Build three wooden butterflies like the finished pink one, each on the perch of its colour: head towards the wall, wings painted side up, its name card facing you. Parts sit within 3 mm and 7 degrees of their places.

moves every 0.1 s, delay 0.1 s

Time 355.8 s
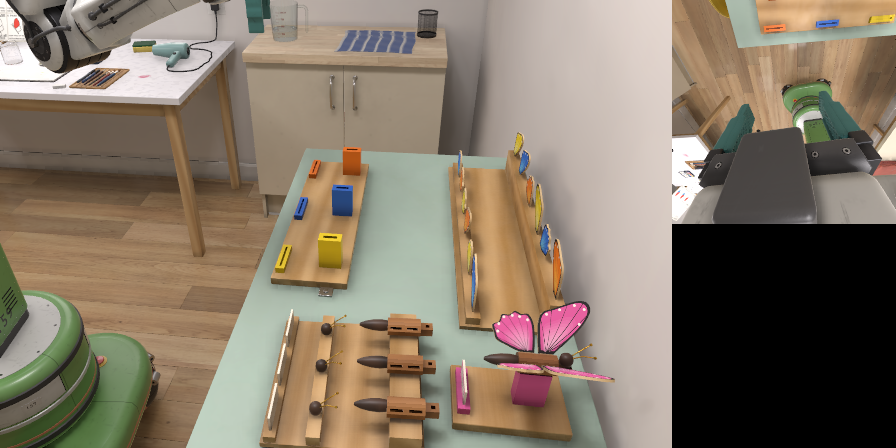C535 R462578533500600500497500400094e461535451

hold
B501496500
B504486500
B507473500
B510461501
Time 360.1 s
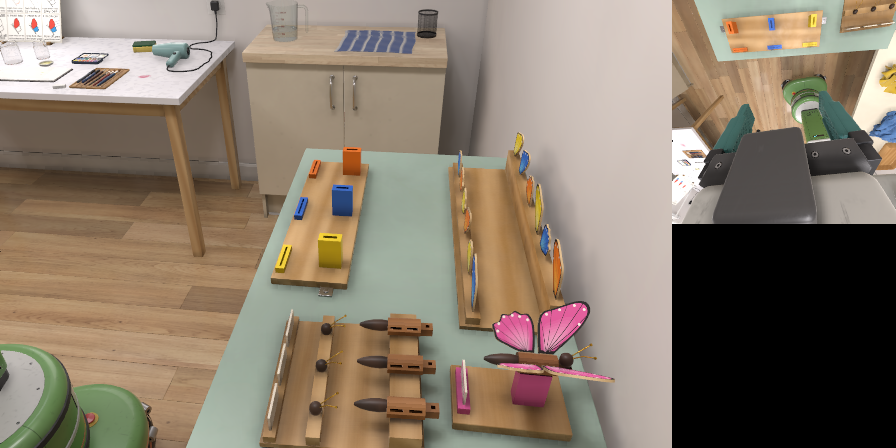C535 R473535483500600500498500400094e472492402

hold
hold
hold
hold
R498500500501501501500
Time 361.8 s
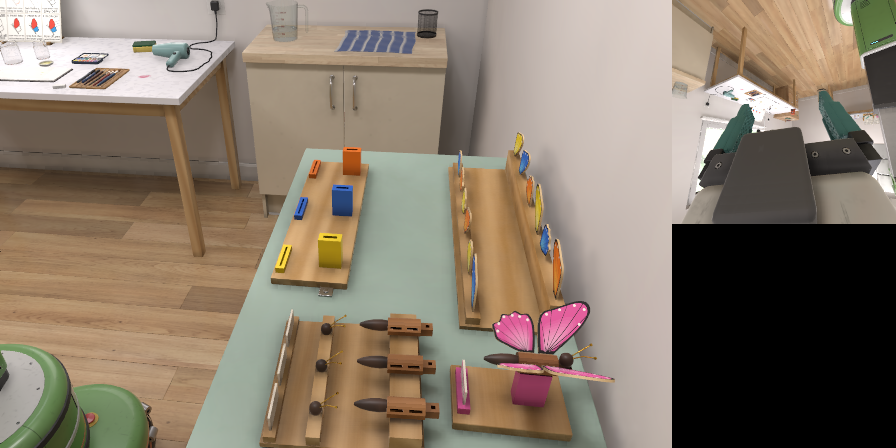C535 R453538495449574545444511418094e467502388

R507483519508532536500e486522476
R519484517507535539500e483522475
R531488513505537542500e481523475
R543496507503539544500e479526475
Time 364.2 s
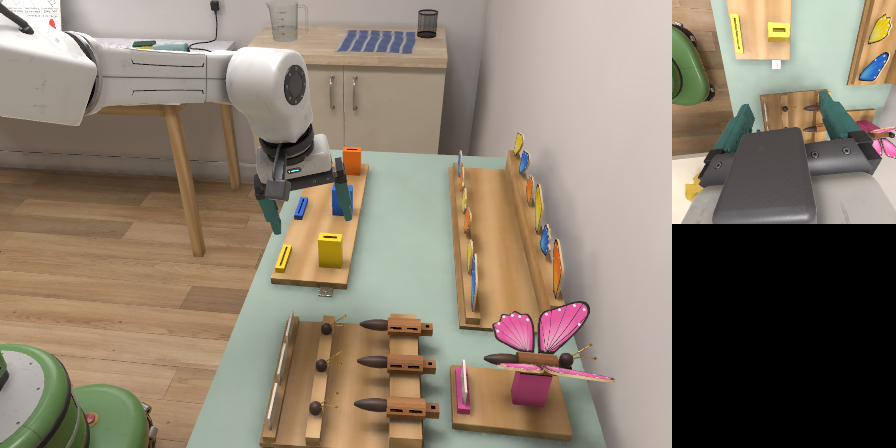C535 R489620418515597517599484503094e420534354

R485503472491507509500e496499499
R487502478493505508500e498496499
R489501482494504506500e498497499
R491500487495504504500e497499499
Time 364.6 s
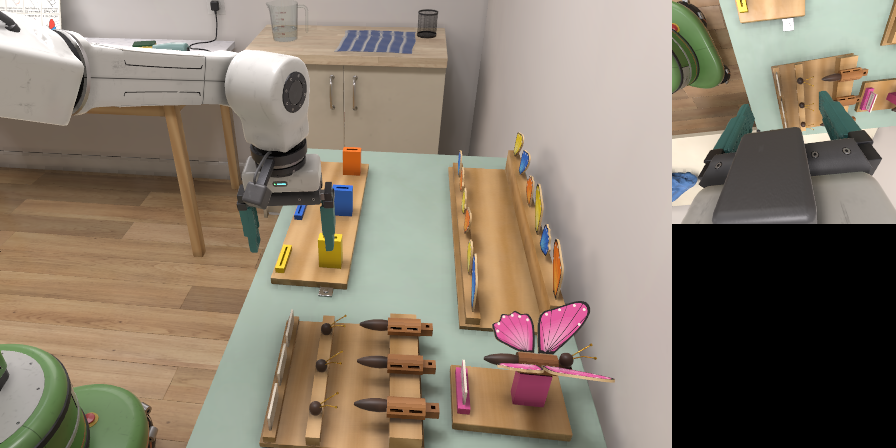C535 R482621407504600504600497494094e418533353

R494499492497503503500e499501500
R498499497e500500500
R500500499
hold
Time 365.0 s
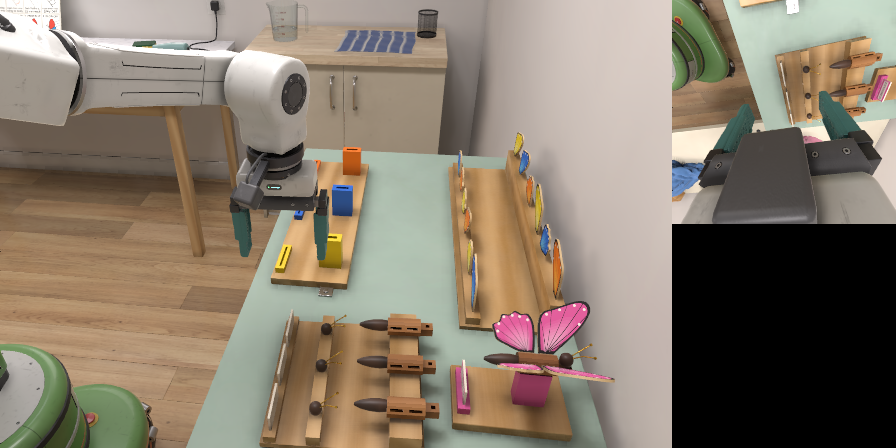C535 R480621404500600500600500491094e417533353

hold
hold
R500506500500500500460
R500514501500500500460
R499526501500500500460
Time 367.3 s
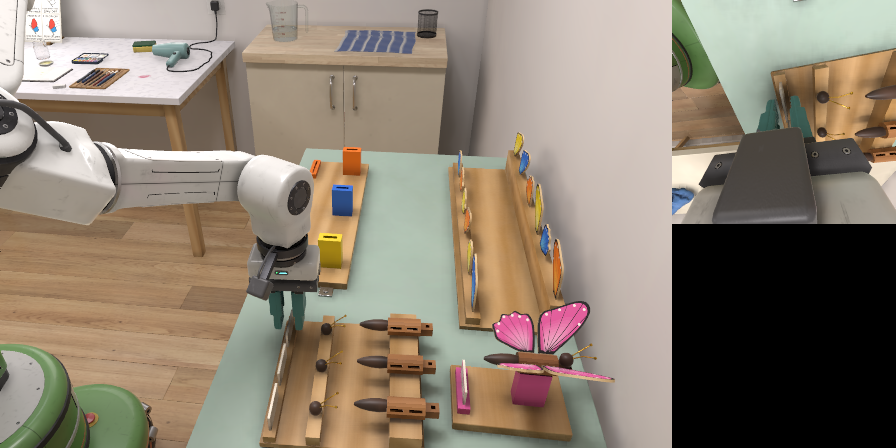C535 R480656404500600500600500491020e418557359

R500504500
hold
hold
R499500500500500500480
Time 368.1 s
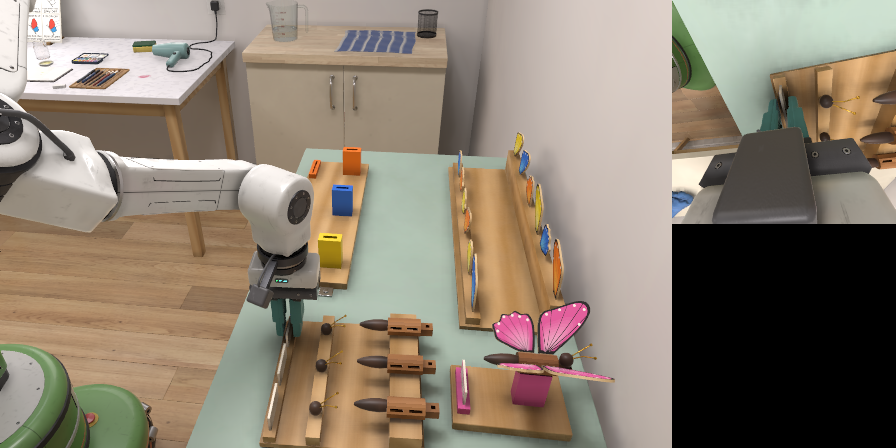C535 R480658404500600500600500491010e418559359

hold
R500499500
R500498500
R500496500
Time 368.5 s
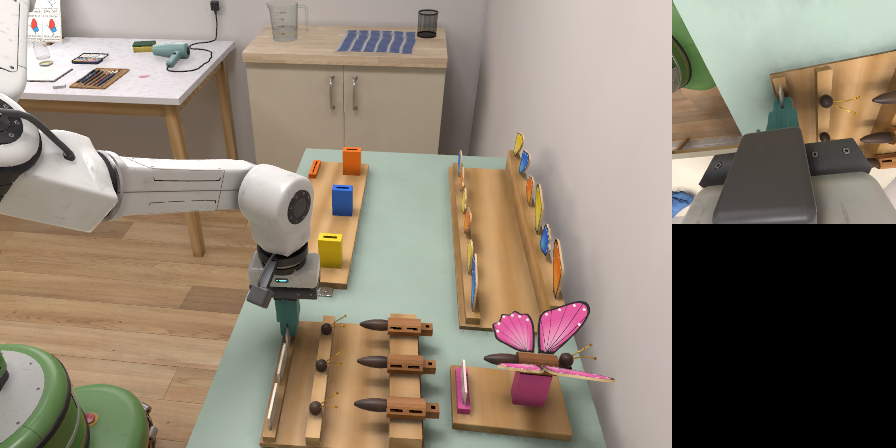C535 R480658404500600500600500491002e418559359

R500490500
R500485500
R500489501
R500496500
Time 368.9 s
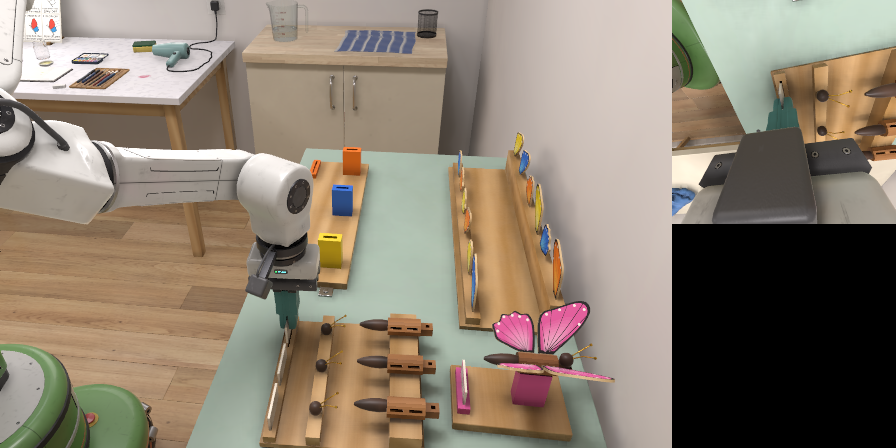C535 R480653404500600500600500491002e418556358

hold
hold
R500494505e506495500
R500488512e508494500
R500486526
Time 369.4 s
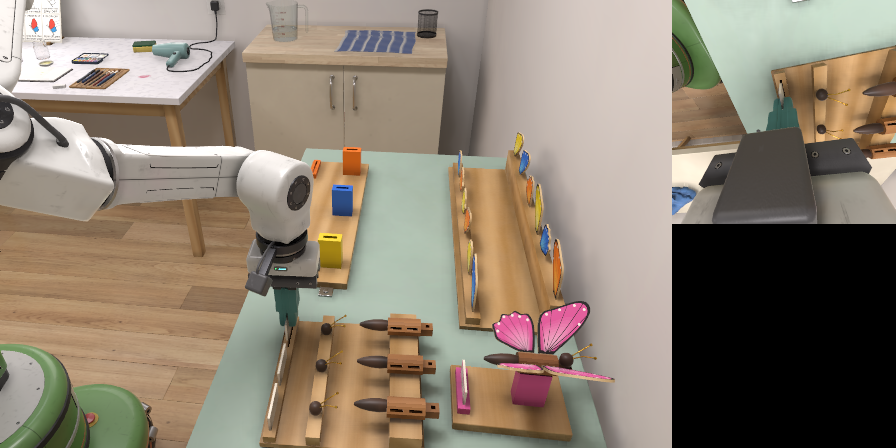C535 R480652405500600500600500491002e419555358

R499488540
R499491550500501500500
R499494554
R499496555500501500500
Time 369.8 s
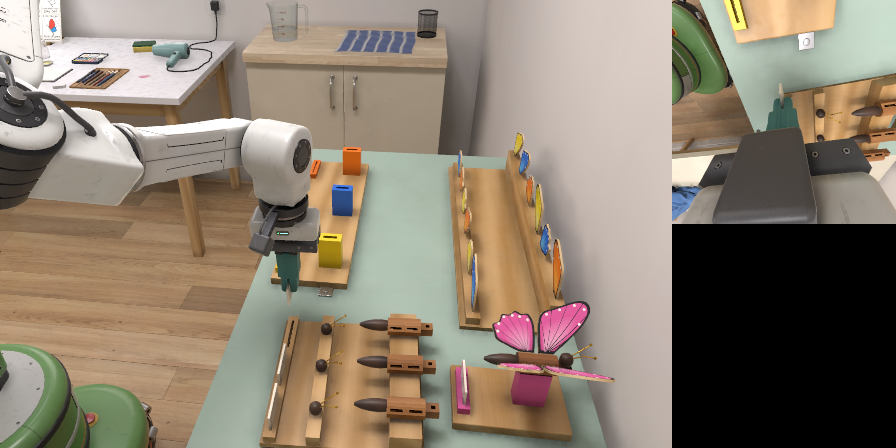C535 R480647420500600500600500490002e426557361

R499497556
R499498556500501500500
R500499556500501500500
R499499555
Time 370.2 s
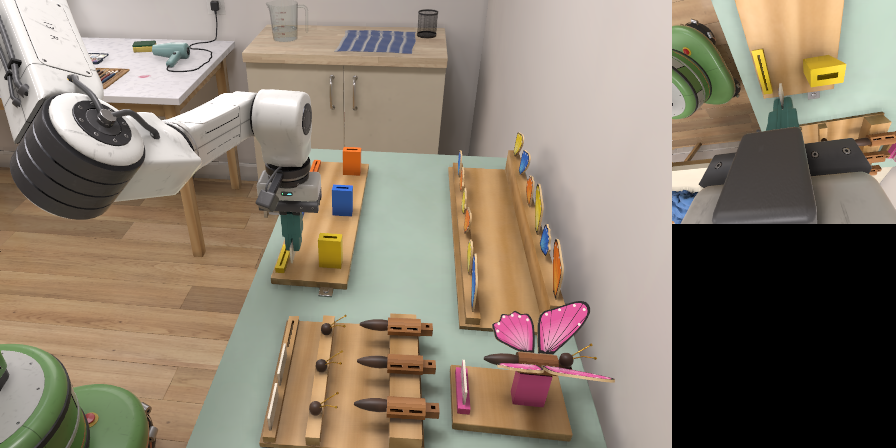C535 R480646444500600500599500489002e439567372

R499499555500501500500
R499500555
R499501555500501500500e527516544
R499503553e524514544
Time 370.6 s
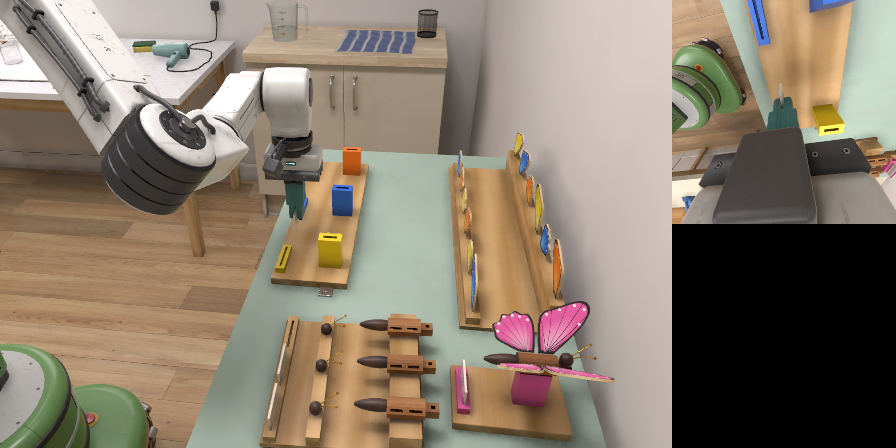C535 R480646468500600500599500488002e452576388

R499506549501501500500e518514542
R500509539
R500512528
R500513515
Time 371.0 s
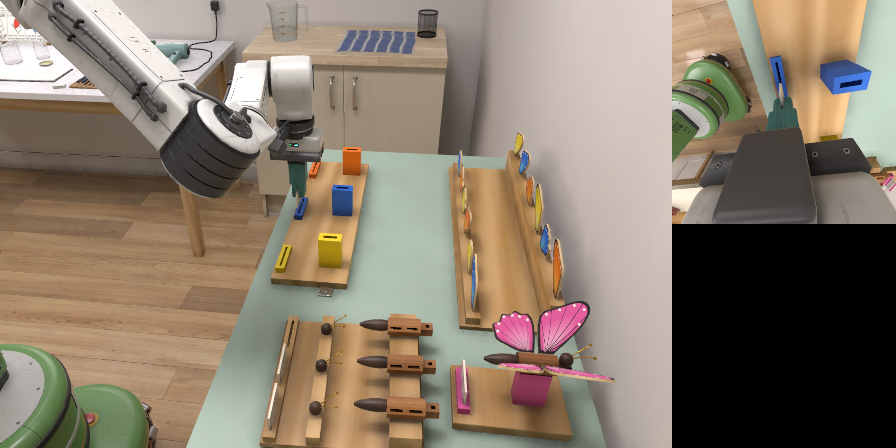C535 R480648489499600500599501486002e461582406

R500512505500500499500
R500507500
R499502500
hold
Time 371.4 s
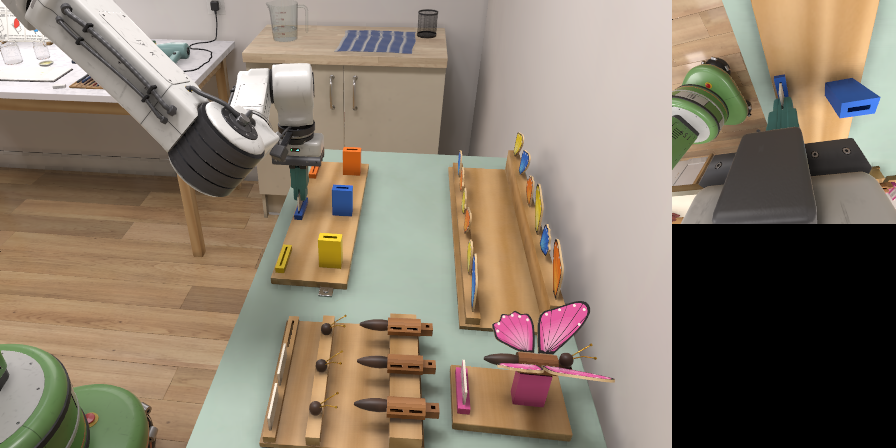C535 R480653493500600500599500486002e461584410

hold
R500501499
R500502498
R499504499
R499505500
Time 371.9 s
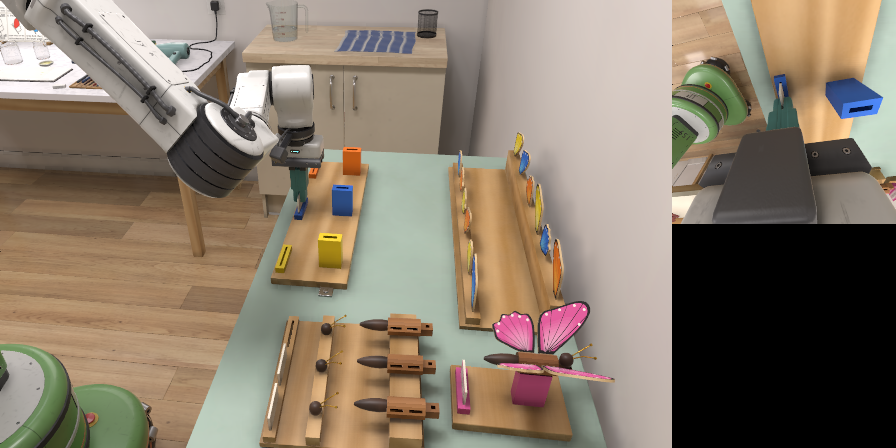C535 R480654492500600500599500486002e460585410

R500505500
R500505500
R499504500
R499503500
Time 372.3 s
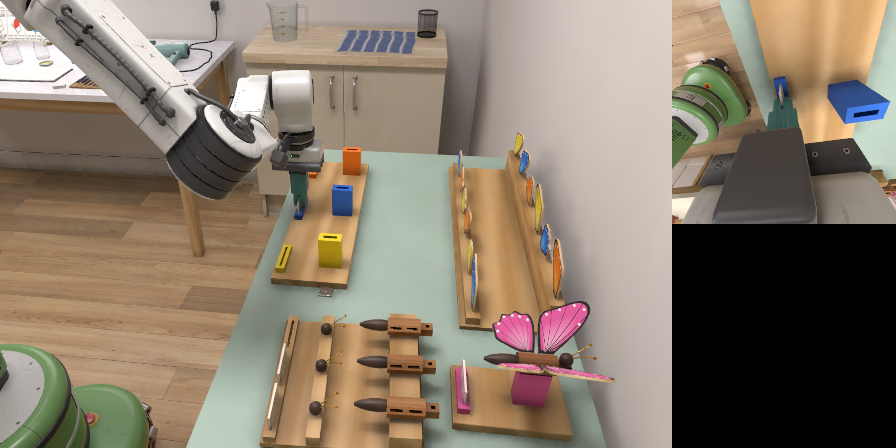C535 R480656493500600500599500486002e460585410

hold
hold
R499502500499500501513
hold
R499502500500500500500
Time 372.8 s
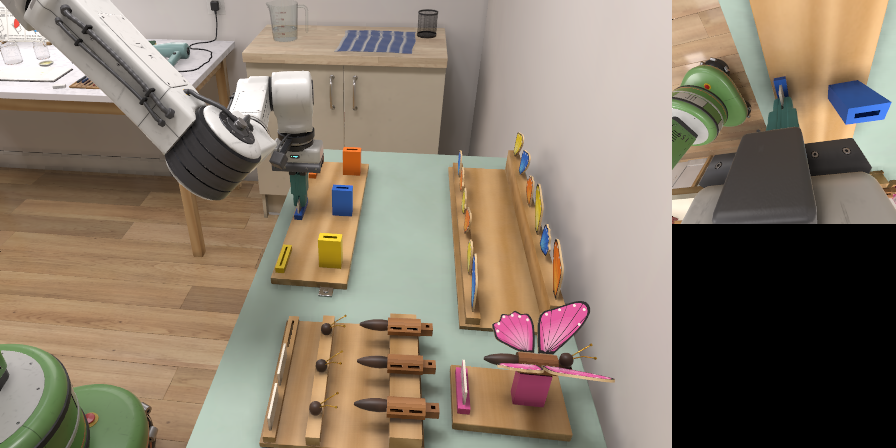C535 R480656493500600500599500486002e460586410

hold
hold
hold
R500495500
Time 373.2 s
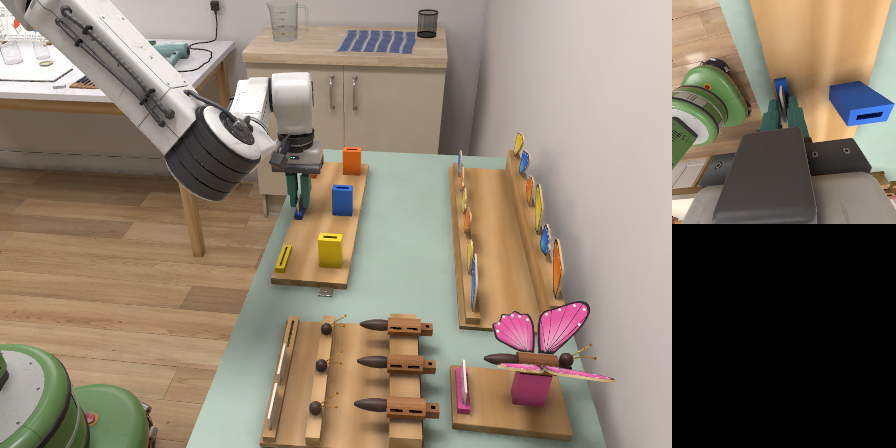C535 R480657493500600500599500486015e459586410

R500488500
R500482496
R501480490
R501482479500500500505
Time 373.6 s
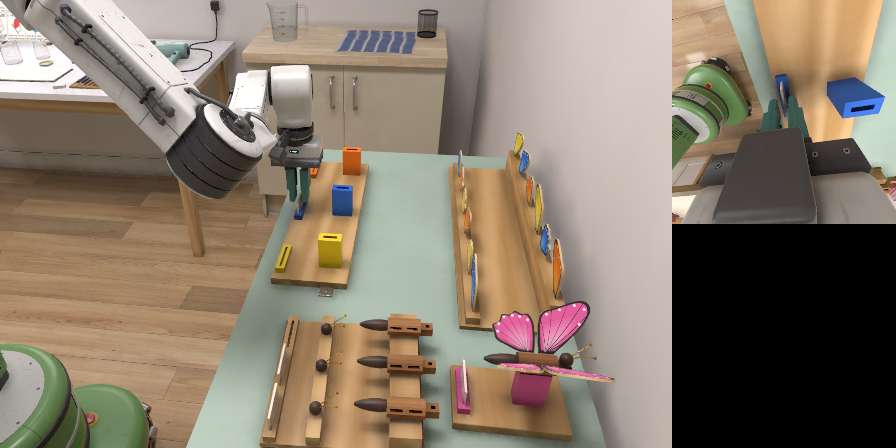C535 R480653492500600500599500486015e460584409

R500486464
R500490452e485482457
R499493446500499500500
R499496445
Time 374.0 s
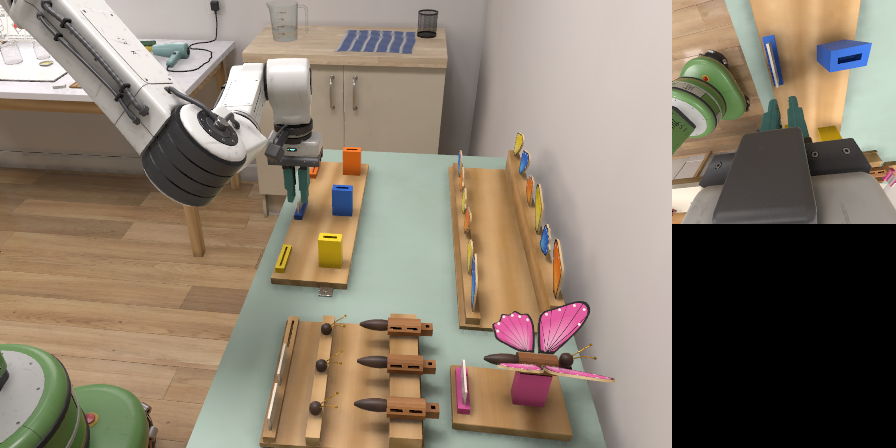C535 R480646478500600500599500486018e456579396

R500498444499499501500
R500499444
R500499444500499500500
R500499444
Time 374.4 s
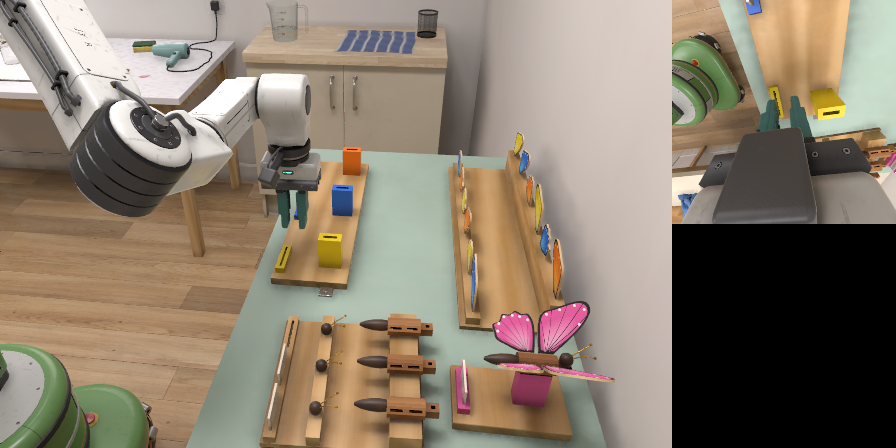C535 R479645454500600500599500488020e444570377

R500499444
R500499445499499500500
R500499444
R500500444500499500500
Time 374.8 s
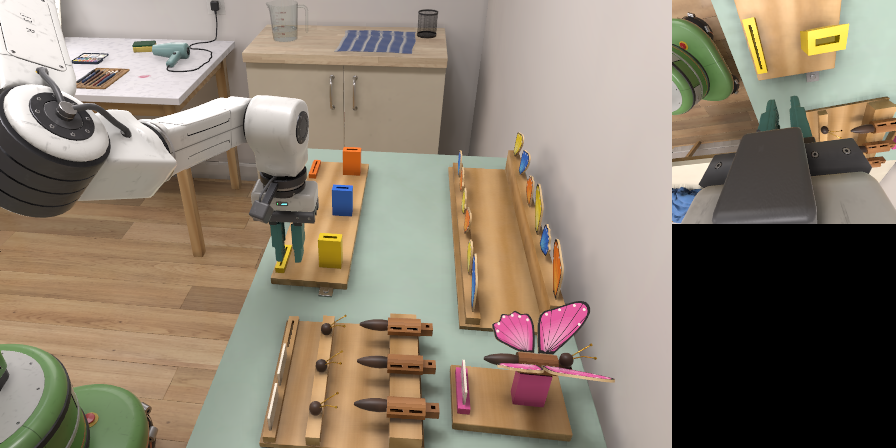C535 R479645429500600500599500489020e430561364

R500500444
R500501445
R500503447500499500500
R500506453
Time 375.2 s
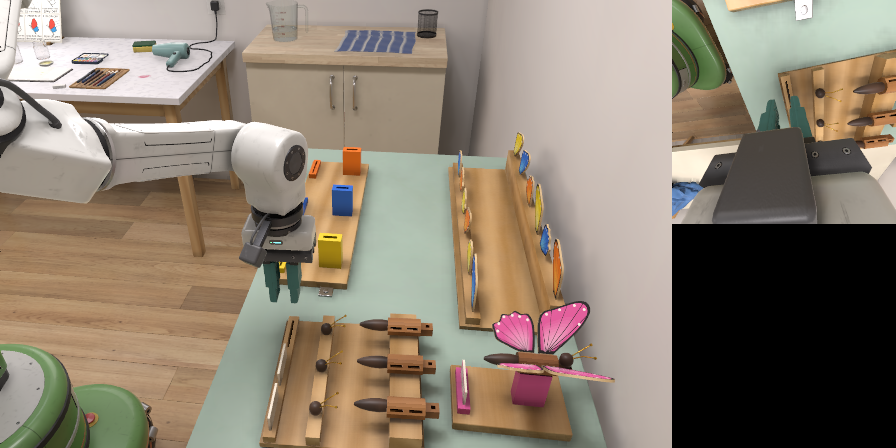C535 R479645405500600500599500490020e417551356

R500508461
R500509472e496495498
R500510483
R500508492
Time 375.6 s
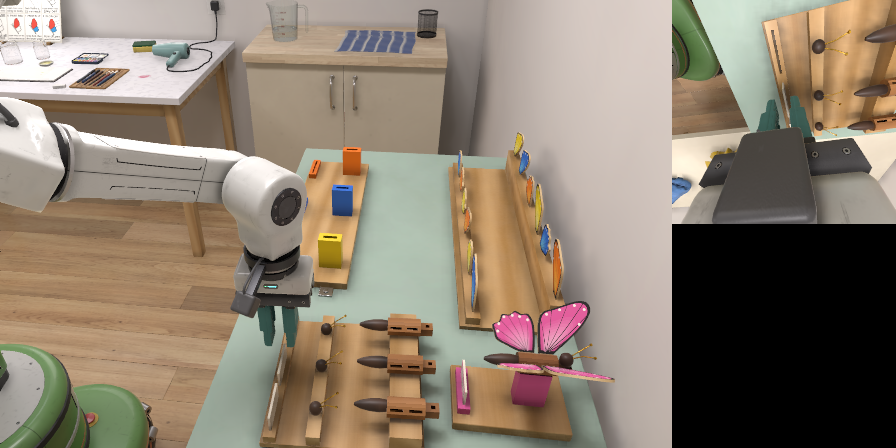C535 R478648388500600500600500491020e411547354

hold
hold
hold
R500504501
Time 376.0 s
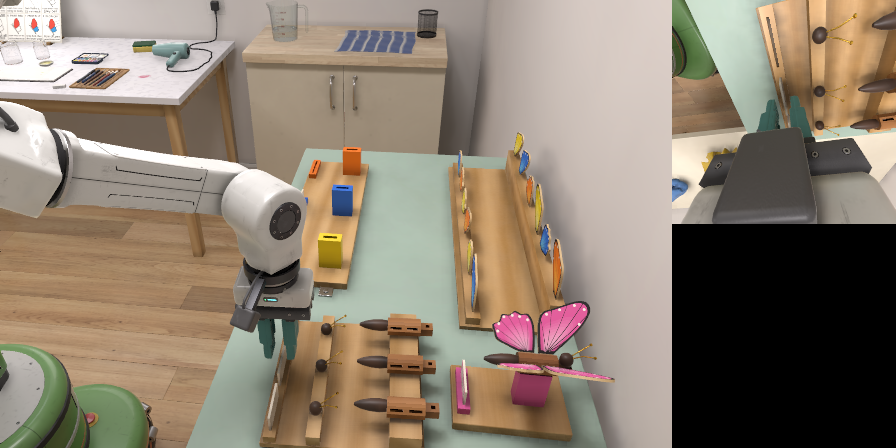C535 R478651386500600500600500491020e411548354

R500509501
R500513501
R500514500
R500512500
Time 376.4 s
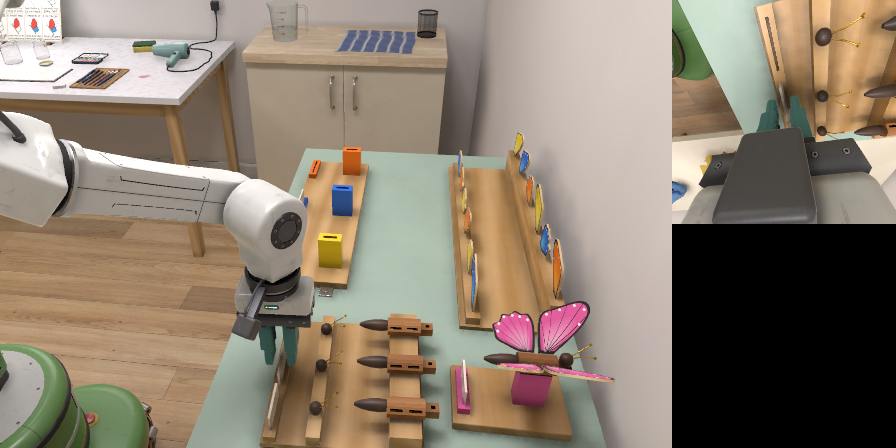C535 R478655386500600500600500491020e412550355

R500509500
hold
R500501501
hold
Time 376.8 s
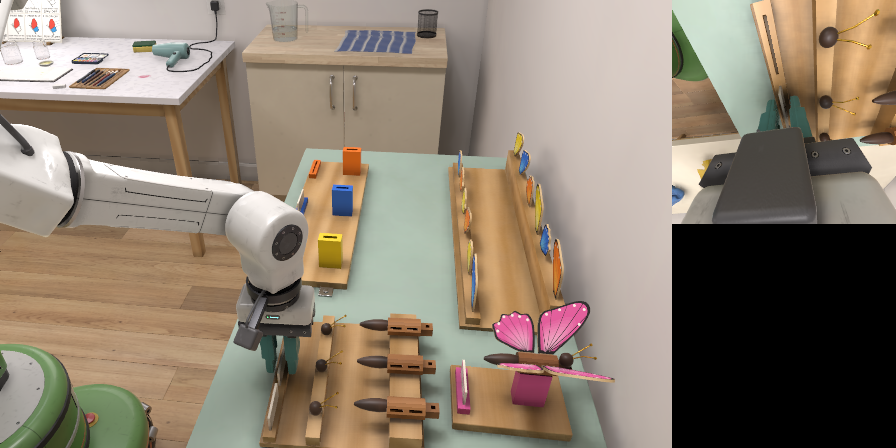C535 R478658386500600500600500491020e412553356

R500500500500500500480
hold
hold
hold
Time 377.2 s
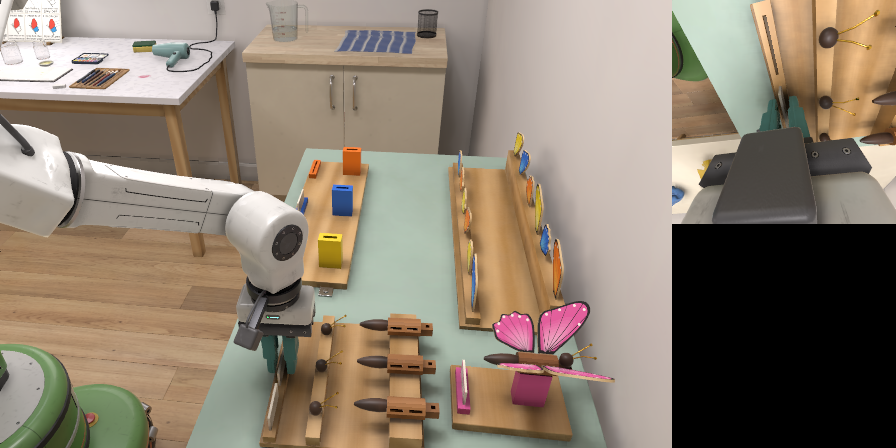C535 R478658386500600500600500491012e412553356

hold
hold
R500498500
R500497500
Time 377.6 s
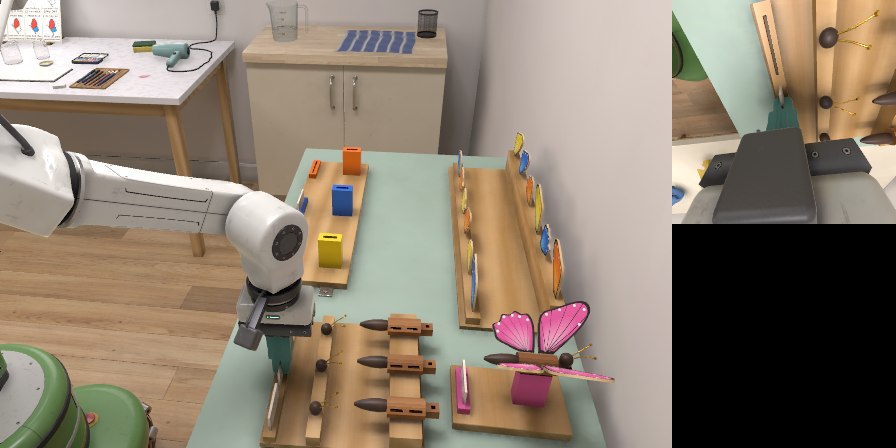C535 R478658386500600500600500491002e412553356

R500493500
R499487500
R499487500
R500493500
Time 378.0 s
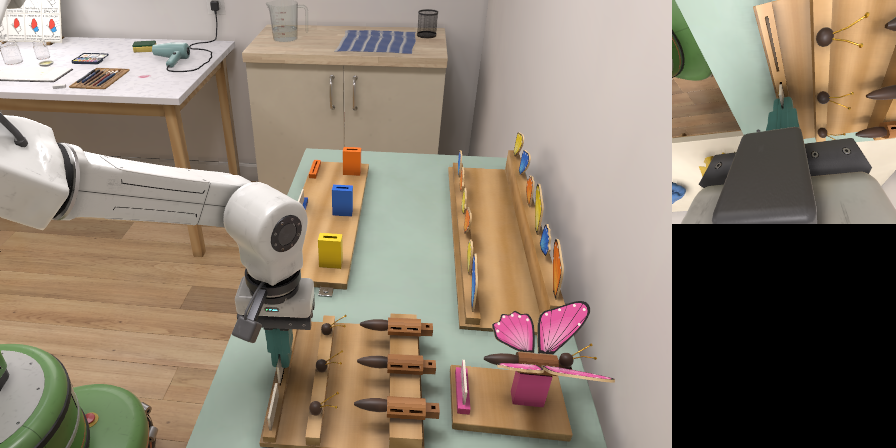C535 R478654386500600500600500491002e412551355

hold
hold
hold
R499494505
R499488512
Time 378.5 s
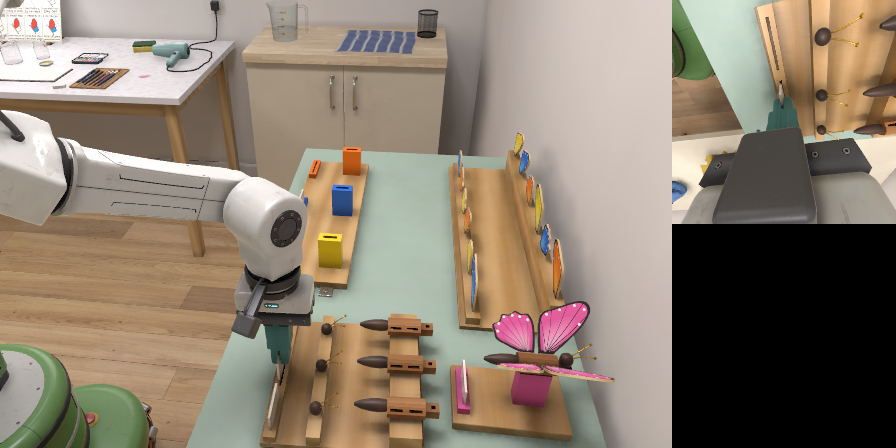C535 R478653386500600500600500491002e412550355

R498485525
R497487539500501501500
R495491550
R495494554500501500500
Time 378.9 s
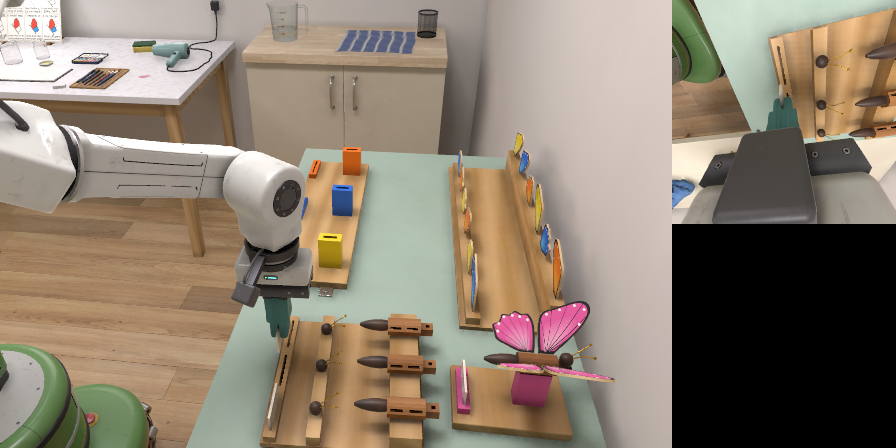C535 R478648397500600500600500490002e414550355

R495495555
R495497555500501500500
R496499555500502500500
R496501555
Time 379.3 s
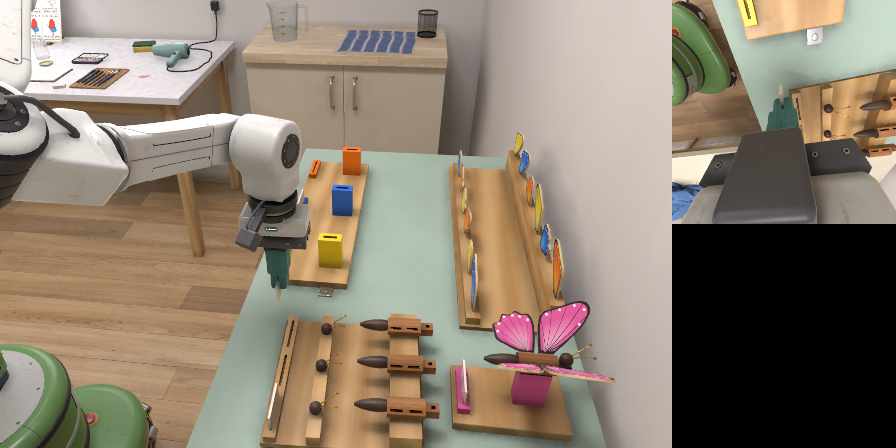C535 R476646420500600500599500489002e422558360

R496503552500501500500
R496505548
R496509539501501500500
R497512528
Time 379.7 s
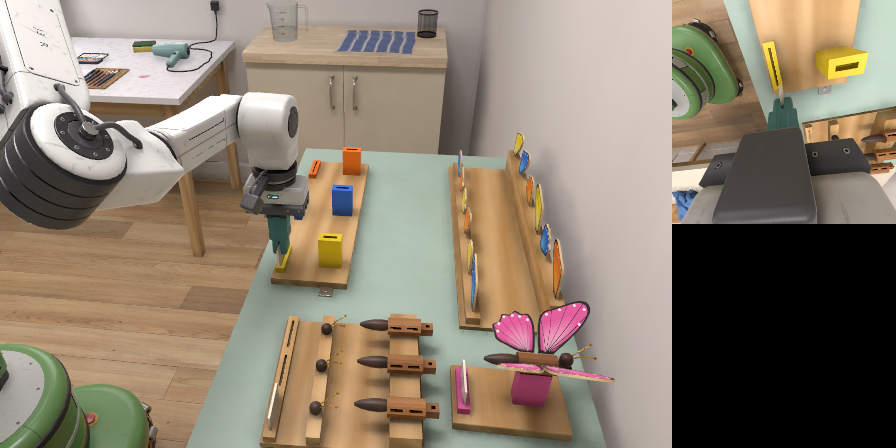C535 R474647443500600499599500487002e434569370

R498513515
R500512505
R500507501
R500502500
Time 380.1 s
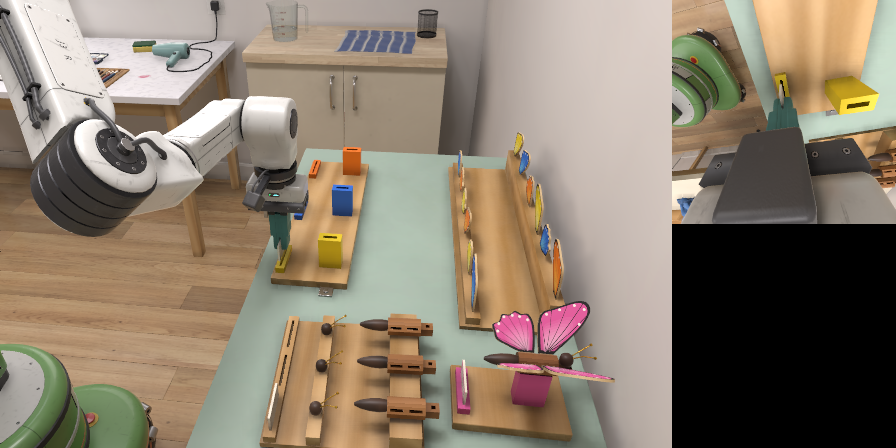C535 R474652450500600500599500486002e437575376

hold
hold
R500501500
R501502500
R501504500
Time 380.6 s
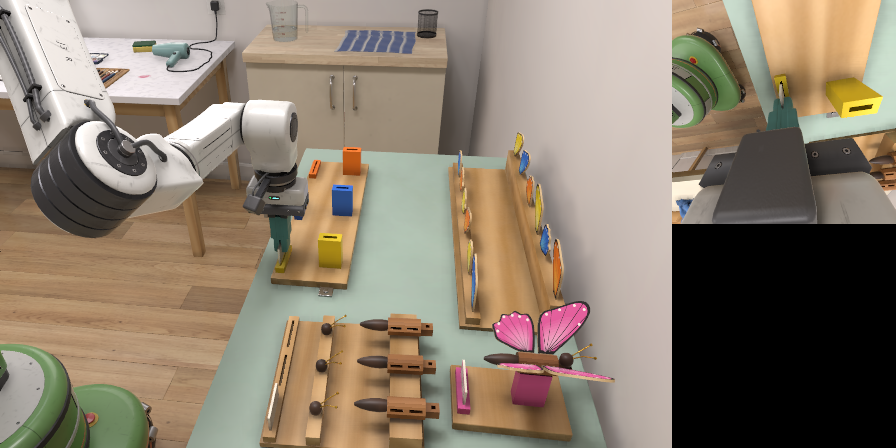C535 R474653450500600500599500486002e437575376

R500505500
R499505501
R499506501
R499507501500500500500
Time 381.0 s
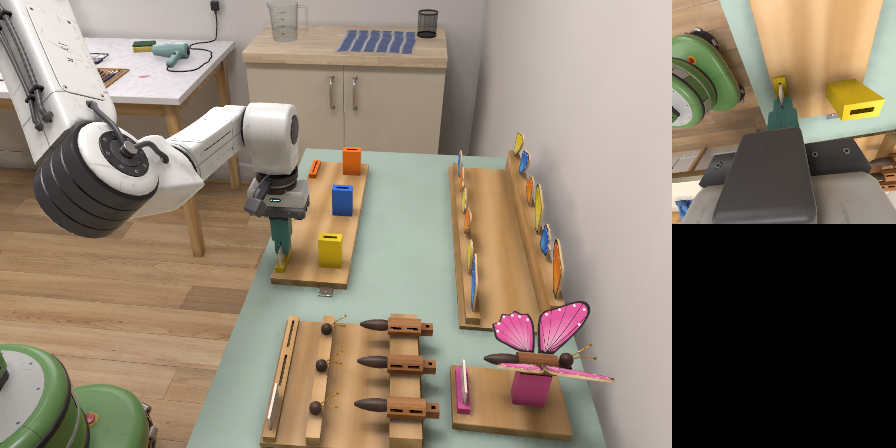C535 R474655450500600499599500486002e437576376

R499508500
hold
R499508500
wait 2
R499504500
R500500500
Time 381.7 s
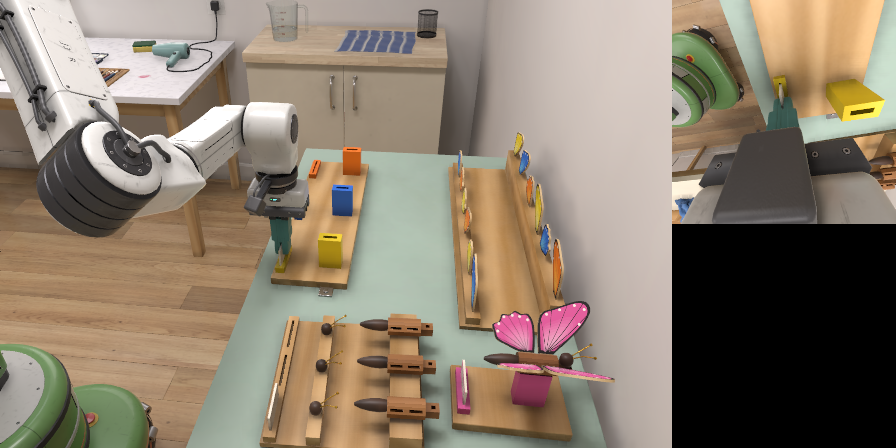C535 R474655451500600498599500487002e438576377

R500497500
R500495500
hold
R500498500
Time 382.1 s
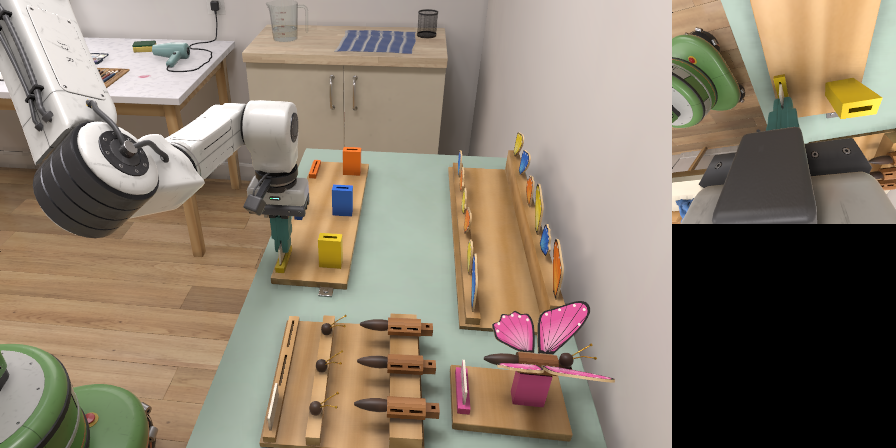C535 R474653451500600500599500486002e437576376

hold
hold
R499501500
R499502500
R499505501
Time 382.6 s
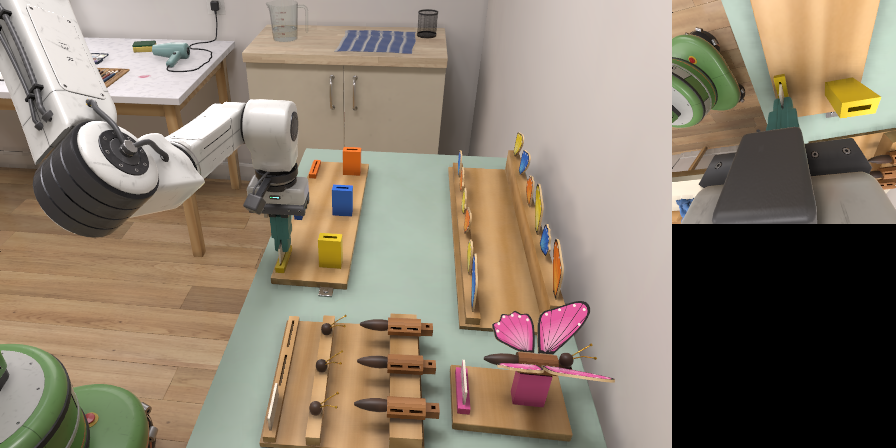C535 R474653451500600500599500486002e437575376

R499506501
R500504500
hold
hold
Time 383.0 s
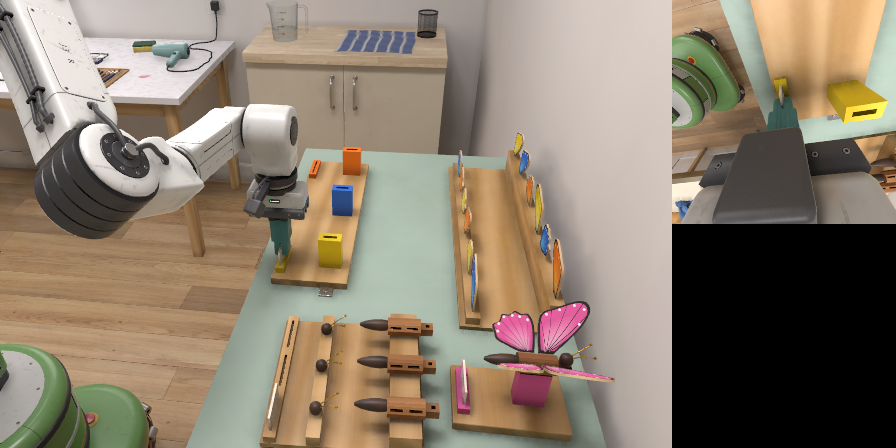C535 R474655451500600500599500486002e437576377

R499501500
R499502500
R499503500
R499503500
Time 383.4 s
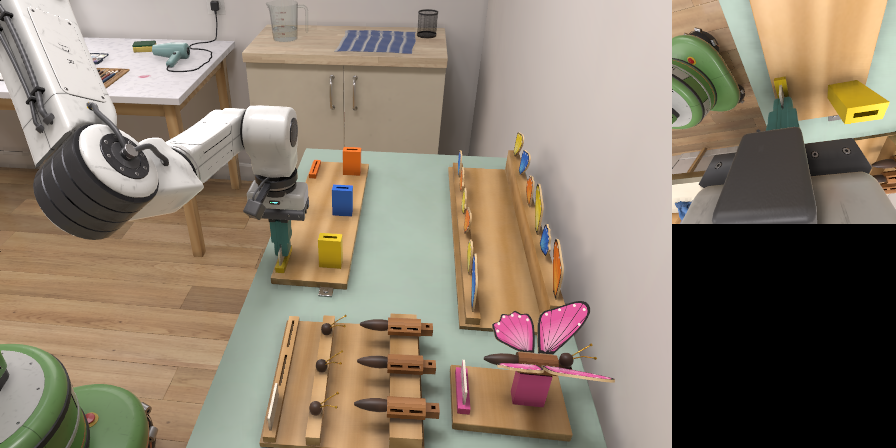C535 R474656451500600500599500486002e437577377

R499502500
hold
R499501500
hold
R499501500500500501513
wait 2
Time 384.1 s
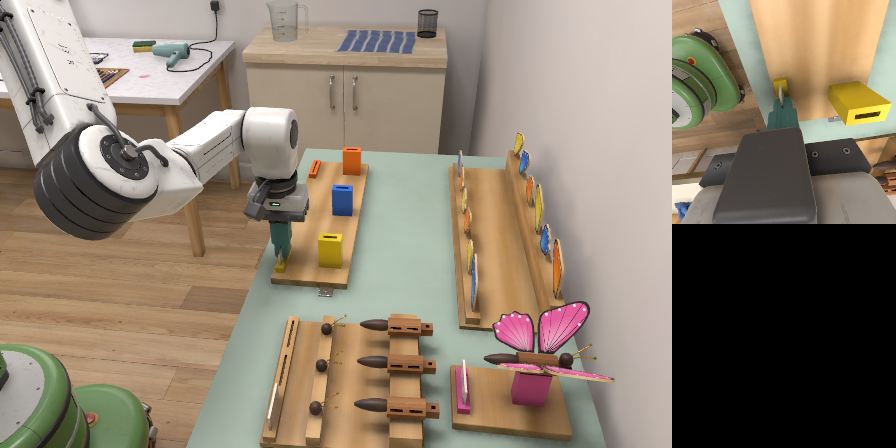C535 R474656451500600500599500486002e436577377

hold
hold
hold
R500498500
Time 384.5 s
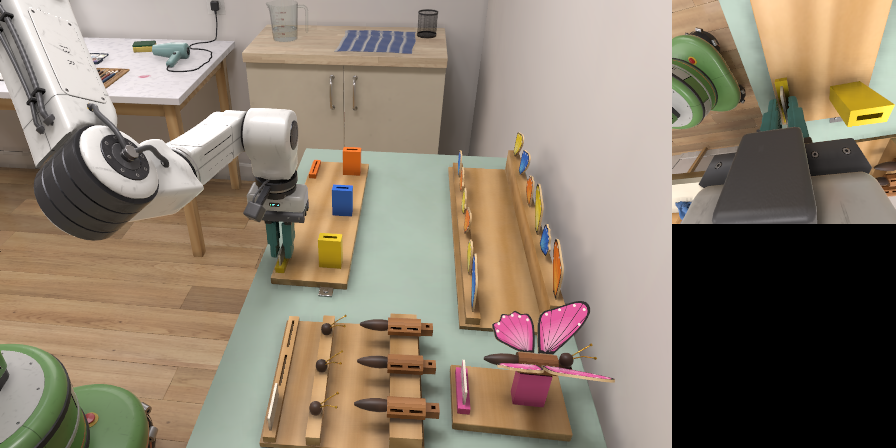C535 R474657451500600500599500486015e436577377

R500492500
R500485499
R500481494
R501481486500500500505
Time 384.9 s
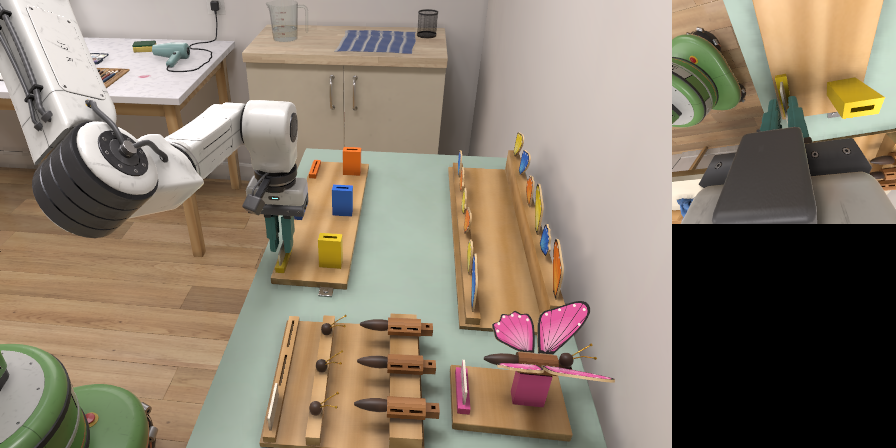C535 R474653450500600500599500486015e437576376

R502484470
R502488456500499500500
R502491448
R502494446500499500500e473469474
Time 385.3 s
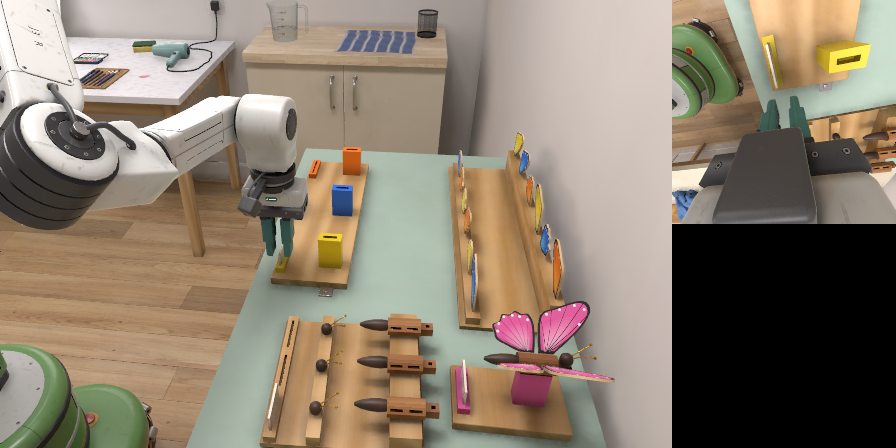C535 R474646436500600500599500487020e431567368

R502497444500499500500
R503498444
R503499444500499500500
R503499444
